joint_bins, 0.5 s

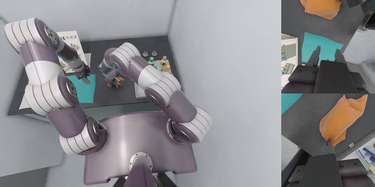R joints -43 64 7 76 -10 29 -9, 444 138 88, 12 -1 -99, 86 -50 11, 2. L joints 16 38 18 97 0 27 -98, 450 302 160, 0 0 -100, -99 -13 0, 50. Torso joints 801. Base. Head -6 66. Camera 2 -3 854, 40 -4 -91, -10 -100 0

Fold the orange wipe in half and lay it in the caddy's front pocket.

117 135 140 137 152 111 119 0 124 135 122 115 127 140 114 137 128 128 128 128 128 128
